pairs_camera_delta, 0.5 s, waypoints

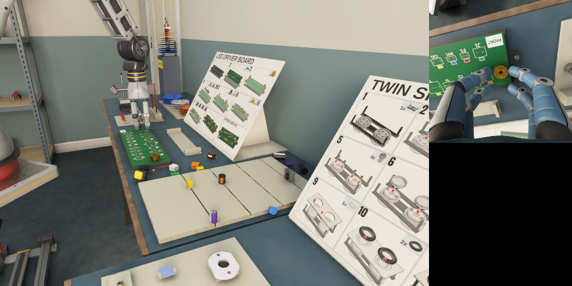R -253 -68 987, 2 93 37, -23 -36 91, 27, tips 18 -21 147, 18 22 147, -18 22 146, -18 -21 146. Base. Camera 339, 0 -93 -37

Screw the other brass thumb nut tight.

position x=-13 y=-6 z=+13 rotation rx=-0.3 ry=-59.1 rz=-23.4 grip=-1 thumb thumb_x=+0 thumb_y=+0 thumb_z=+0 index index_x=+0 index_y=+0 index_z=+0 middle middle_x=+0 middle_y=-1 middle_z=+0 ring ring_x=+0 ring_y=+1 ring_z=+0 | base forward=+0 left=+0 turn_left=+0.0
